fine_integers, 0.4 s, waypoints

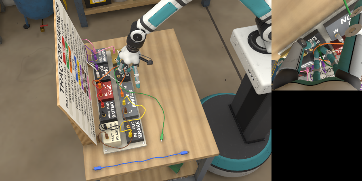R 681 -96 78, 31 1 -95, 95 4 31, 20, tips 0 -18 147, 113 -37 129, 11 14 146, -11 14 147, -113 -36 129. Base. Camera 732 747 1171, -6 -55 -84, -98 18 -5
68141,-9597,7755,20118,20979,3293,1950,0,-1773,14669,11267,-3679,12927,1125,1376,14647,-1086,1403,14665,-11251,-3639,12927,0,0,0

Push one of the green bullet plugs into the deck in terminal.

67637,-9500,7465,20369,20273,3603,467,0,-1737,14709,11269,-3638,12887,-728,1066,13872,690,895,13813,-11275,-3618,12906,3,1,0
